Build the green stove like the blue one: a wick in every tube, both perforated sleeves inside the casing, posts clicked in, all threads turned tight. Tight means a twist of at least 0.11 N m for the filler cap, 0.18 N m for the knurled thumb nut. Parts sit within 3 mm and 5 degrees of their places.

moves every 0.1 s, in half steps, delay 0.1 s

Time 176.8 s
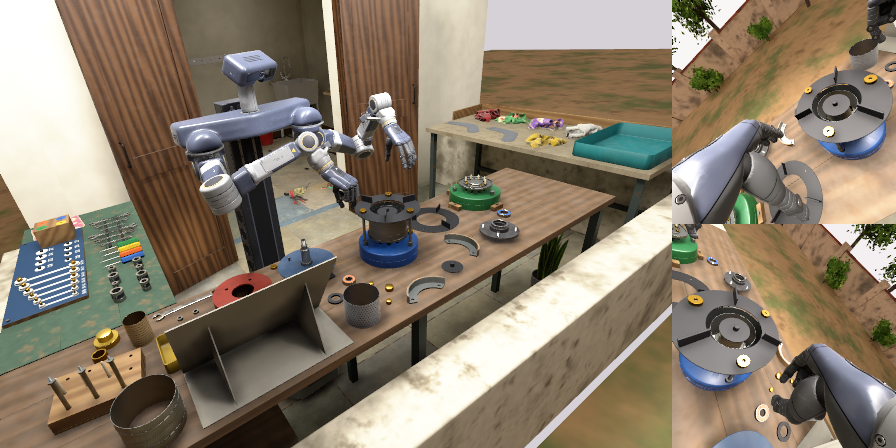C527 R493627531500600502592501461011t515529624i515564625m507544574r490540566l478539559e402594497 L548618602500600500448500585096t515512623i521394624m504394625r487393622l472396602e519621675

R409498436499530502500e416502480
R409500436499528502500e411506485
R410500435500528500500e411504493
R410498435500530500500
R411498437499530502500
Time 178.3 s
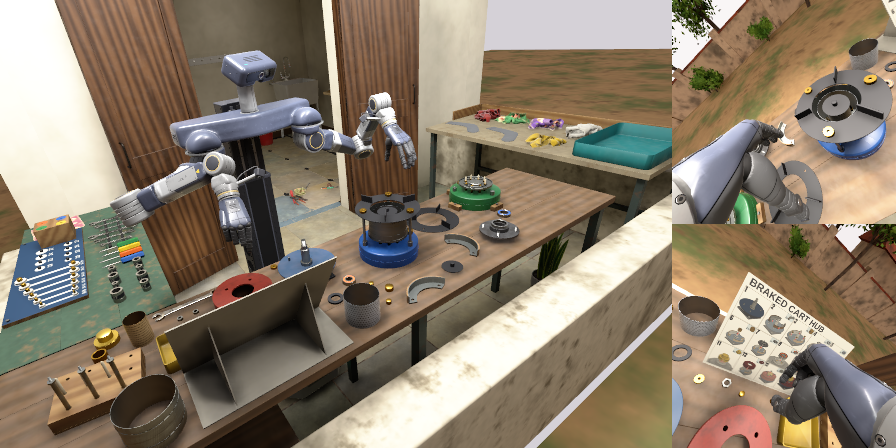C527 R421626478501600501533501406011t515529624i515564625m507544574r490540566l478539559e336601508 L548617602500600500448500585096t515512623i521394624m504394625r487393622l472396602e519621675

R411504439499530502500
R413508438499530502500e465508530
R413514438499530502500e468508529
R415522440498528501500e474514528
R417530440498528499500e479516525
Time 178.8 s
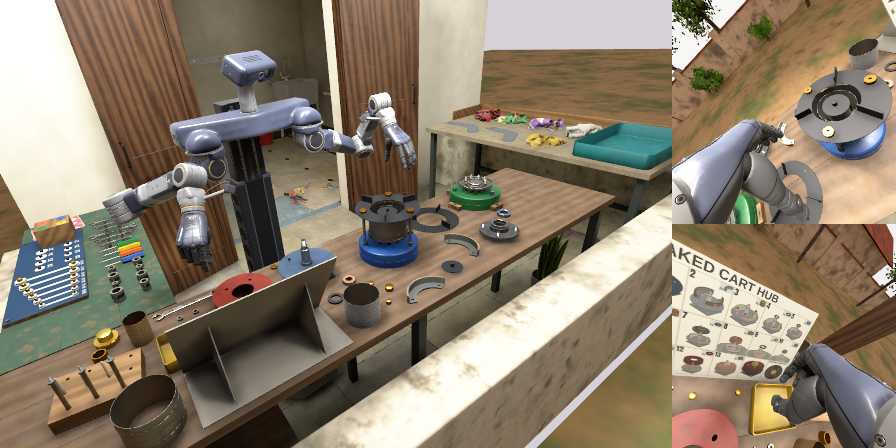C527 R398629460500600501505501400011t515529624i515564625m507544574r490540566l478539559e327604516 L548618601500600500448500585096t515512623i521394624m504394625r487393622l472396602e519621675

R417536440498530499500e487516519
R418540443498530499500e492518514
R420542443499530502500e495514509
R420544443499528502500e501516504
R420544443498528501500e501518504
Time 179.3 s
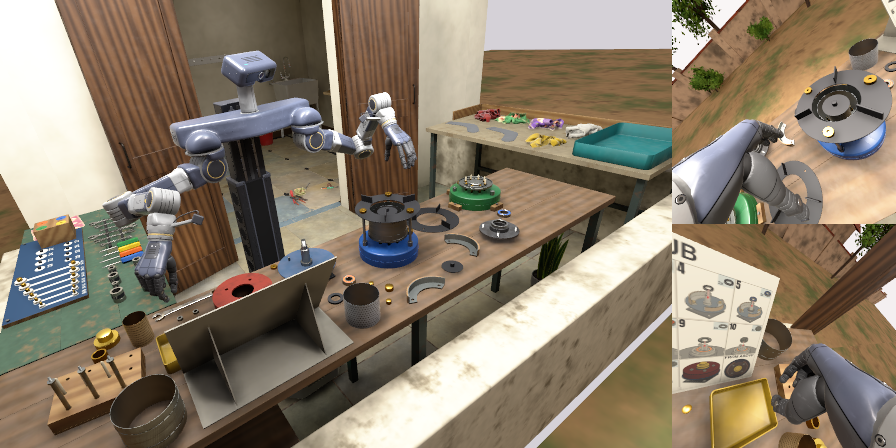C527 R376640444500600501478501402011t515529624i515564625m507544574r490540566l478539559e324609521 L548617601500600500448500585096t515512623i521394624m504394625r487393622l472396602e519621675

R418542443498530499500e504514499
R420542443498530499500e511510490
R420542443498530501500e516510486
R422542442498528501500e520506480
R426540445498526499500
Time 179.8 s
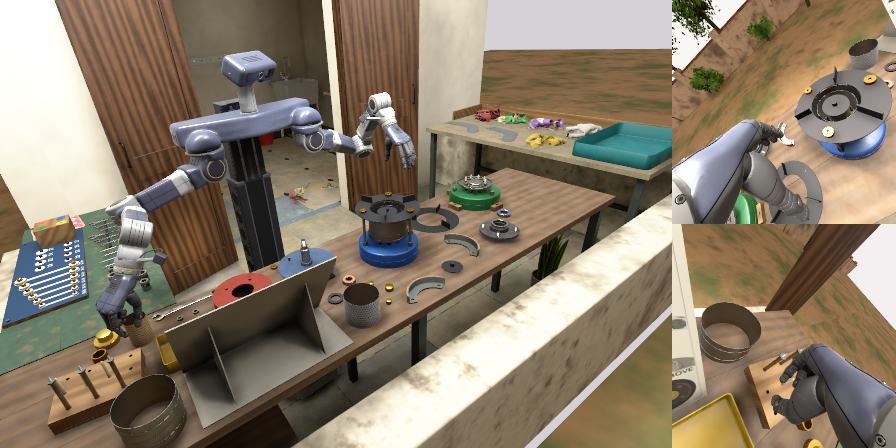C527 R354652428500600501452501412011t515529624i515564625m507544574r490540566l478539559e327611518 L548617601500600500448500585096t515512623i521394624m504394625r487393622l472396602e519621675

R438532454498522501500
R453522467498518501500
R474510481
R493502494500504500500
R499498502
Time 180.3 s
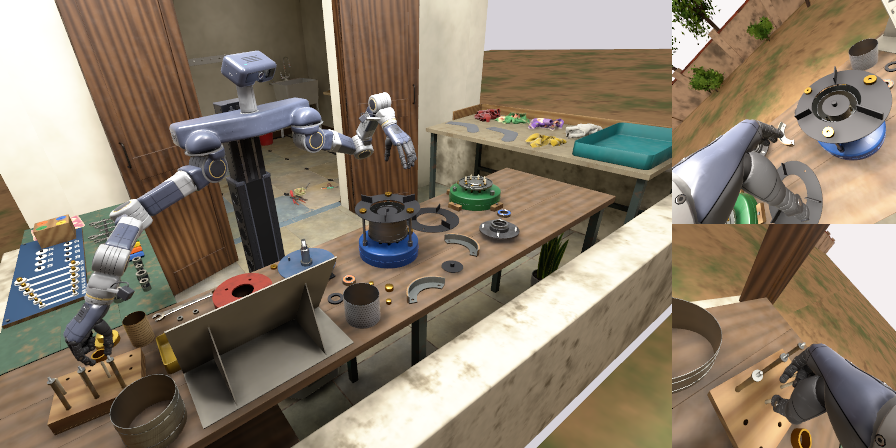C527 R341659418500600500439500421011t515529624i515564625m507544574r490540566l478539559e331612514 L548617601500600500448500585096t515512623i521394624m504394625r487393622l472396602e519621675

hold
hold
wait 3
R503498503
hold
hold
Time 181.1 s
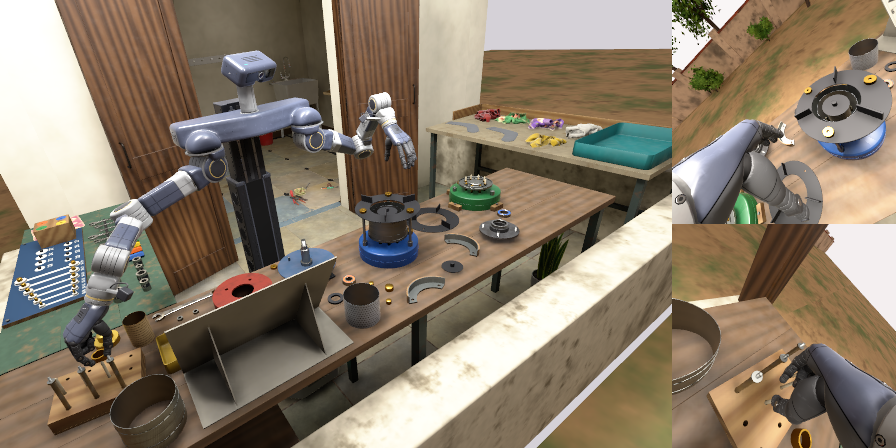C527 R341659418500600500439500421011t515529624i515564625m507544574r490540566l478539559e331612514 L548617601500600500448500585096t515512623i521394624m504394625r487393622l472396602e519621675

hold
R488508513
R478518521
R478526519
R489530511e493510511
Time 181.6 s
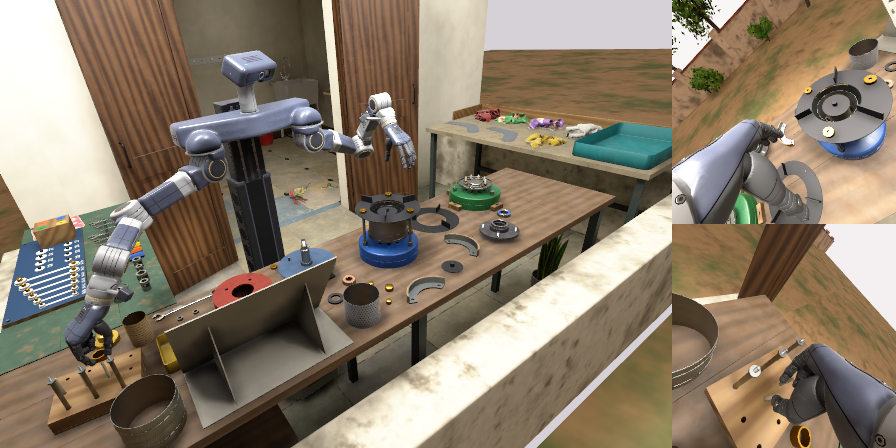C527 R338662421500600500439500421011t515529624i515564625m507544574r490540566l478539559e329615517 L548617601500600500448500585096t515512623i521394624m504394625r487393622l472396602e519621675

R495530505
R499528502
R501518502
hold
hold
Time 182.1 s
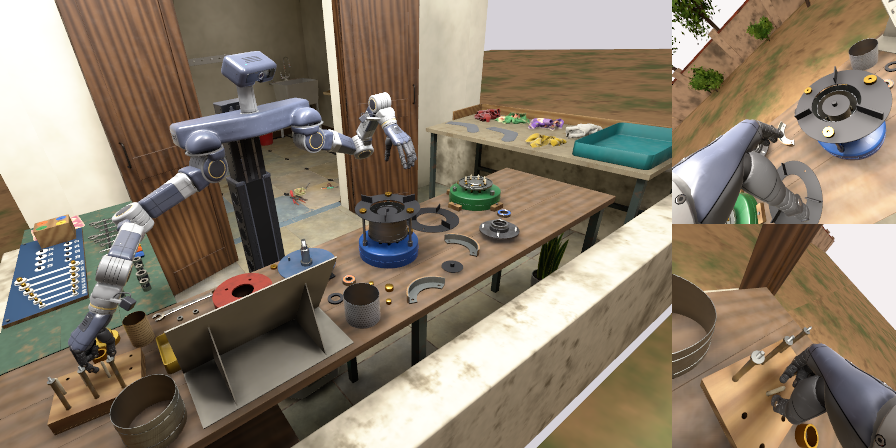C527 R338669422500600500439500421011t515529624i515564625m507544574r490540566l478539559e329617518 L548617601500600500448500585096t515512623i521394624m504394625r487393622l472396602e519621675

R498498501
hold
Rt500503500i501496500
hold
Rt500503500i500496500
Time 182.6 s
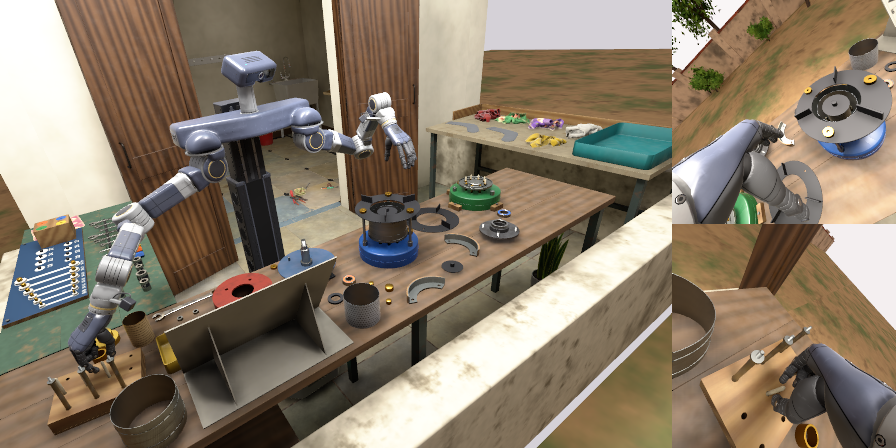C527 R337669421500600500439500421007t515531624i516562625m507544574r490540566l478539559e329617518 L548617601500600500448500585096t515512623i521394624m504394625r487393622l472396602e519621675

Rt500503500i500496500
Ri500496500
Rt500503500i501496500
Rt500503500i501496500
Rt500503500i501496500
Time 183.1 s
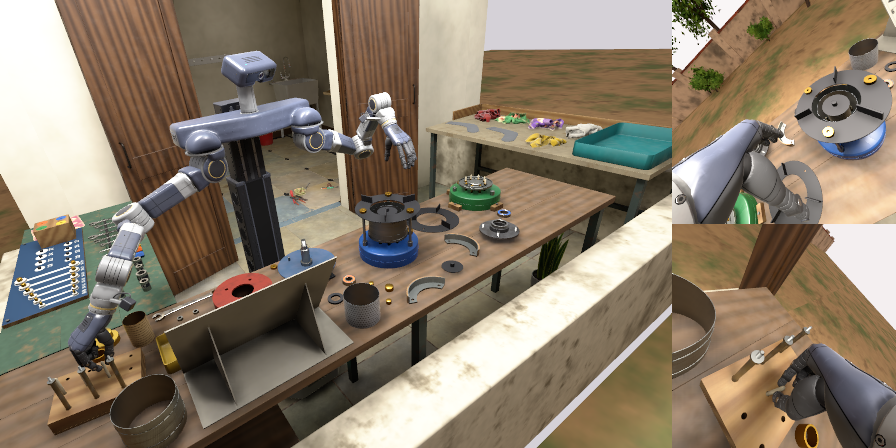C527 R337669421500600500439500421000t515535624i516556625m507544574r490540566l478539559e329617518 L548617601500600500448500585096t515512623i521394624m504394625r487393622l472396602e519621675

Rt499503500i500495500
Rt500502500i500498499
Rt501505498i501495497m500499498r500501498l501500498
Ri501496498m500500497r500500497
Rt501507498i501494498m500500497r500500497l501500497
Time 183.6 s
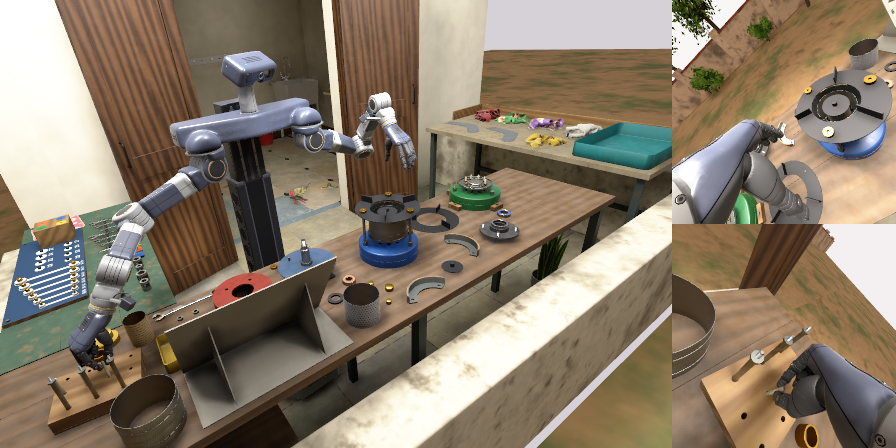C527 R337669421500600500439500421000t515536624i517554625m507544572r490540564l479539558e329617518 L548617601500600500448500585096t515512623i521394624m504394625r487393622l472396602e519621675

Rm500500497r500500497
Rm500500497r500500497l500500498
Rm500500497r500501498l500501498
hold
R499486502
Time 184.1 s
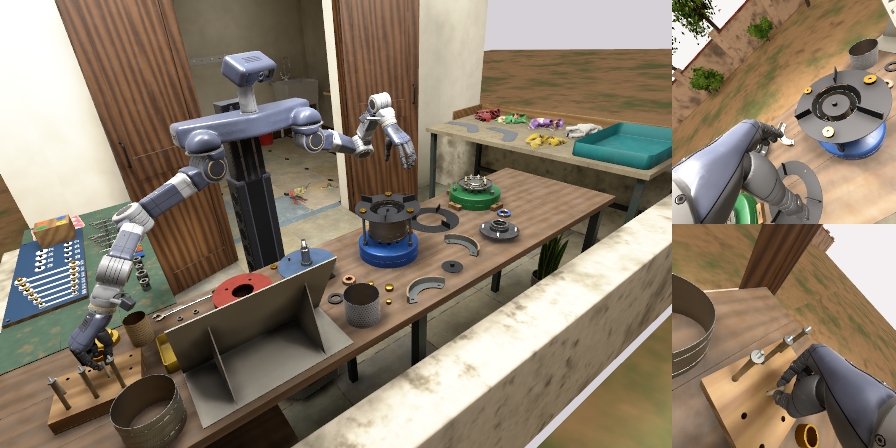C527 R337669422500600500439500421000t515537624i517554625m507544567r490541560l479540554e329617518 L548617601500600500448500585096t515512623i521394624m504394625r487393622l472396602e519621675

R499462502m500500499r499501499l500500499
R499444502
R501438502
R499434502e495468495
R499432504e493460494
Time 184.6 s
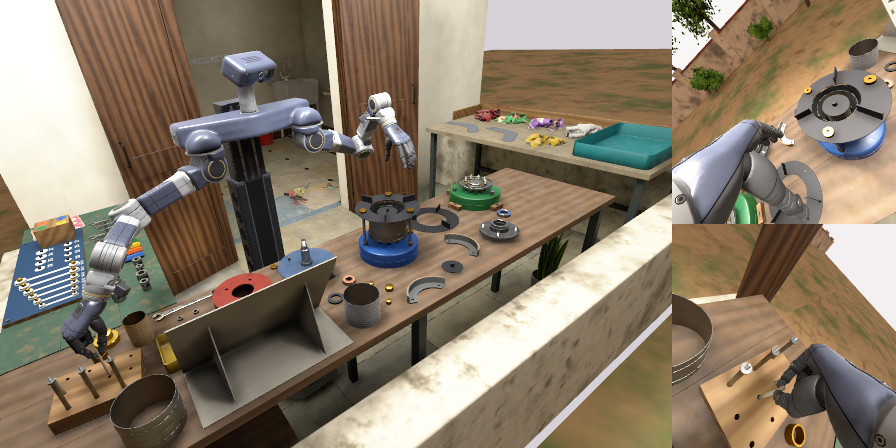C527 R338655421500600500439500421000t515537624i517554625m507544567r490541559l478540554e328611517 L548617601500600500448500585096t515512623i521394624m504394625r487393622l472396602e519621675

R499436504
R499446502
R500462500
R499482502
R499494502
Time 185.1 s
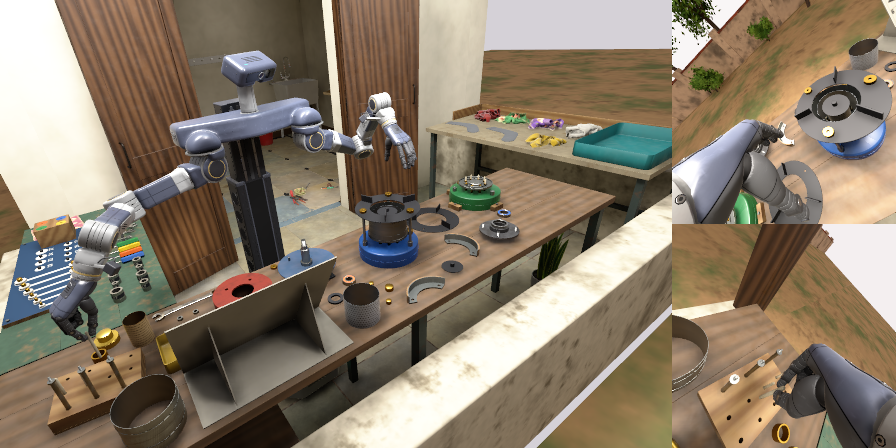C527 R338643422500600500439500421000t515537624i517554625m507544567r490541559l478540554e327605516 L548617601500600500448500585096t515512623i521394624m504394625r487393622l472396602e519621675

hold
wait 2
B500502500
B499506500
B497513500
B496520500
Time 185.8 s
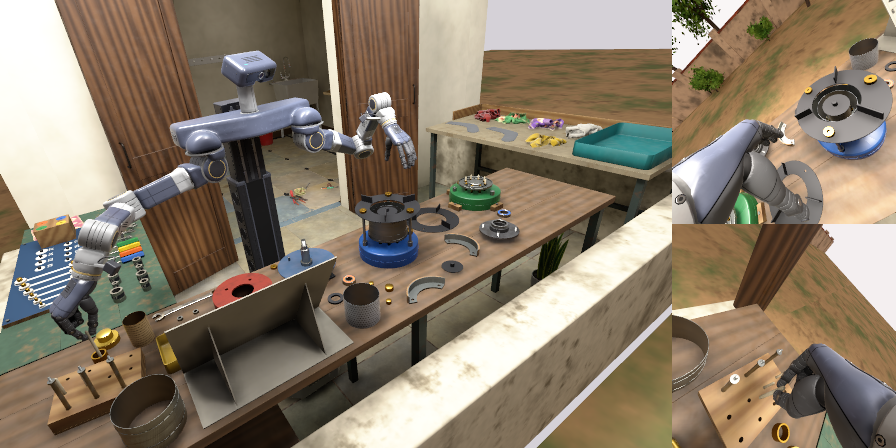C527 R338644422500600501439501421000t515537624i517554625m507544567r490541559l478540554e329605518 L549617602500600500448500585096t515512623i521394624m504394625r487393622l472396602e521621677

B495527500
B494533500
B493539500
B492545500
B491550500
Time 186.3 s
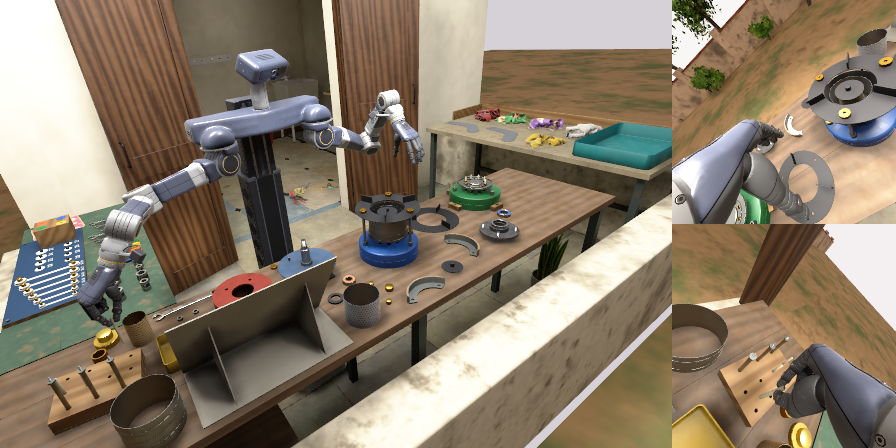C527 R351643435500600501439500421000t515537624i517554625m507544567r490541559l478540554e342605532 L561617615500600500448500585096t515512623i521394624m504394625r487393622l472396602e534621691

B489554501
B489558501
B488562500
B488566500
B487568500
